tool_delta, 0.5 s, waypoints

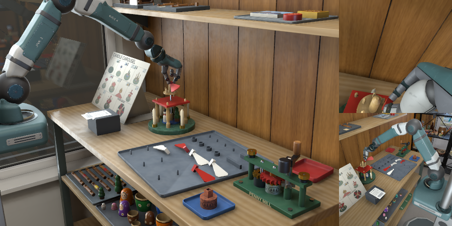R -3 421 1718, -4 95 32, 99 -1 17, 1, tips 15 35 124, 16 56 125, 6 45 63. Base. Camera 637, -1 31 95, 100 3 0

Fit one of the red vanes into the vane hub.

R494501511501498498499t502513496i502487495m500500500 B500500500
